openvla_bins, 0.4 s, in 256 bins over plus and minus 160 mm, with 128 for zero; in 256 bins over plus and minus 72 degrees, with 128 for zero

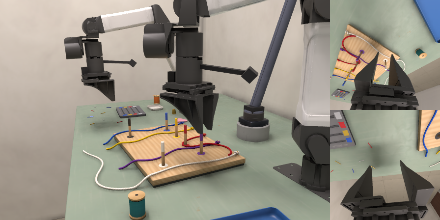R -196 -50 1005, 5 97 23, 35 20 -92, 75. L 85 35 587, 1 97 23, -67 18 -72, 32. Camera 1112, -3 -97 -25

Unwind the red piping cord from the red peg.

128 128 128 128 128 128 255 158 122 177 129 186 142 92
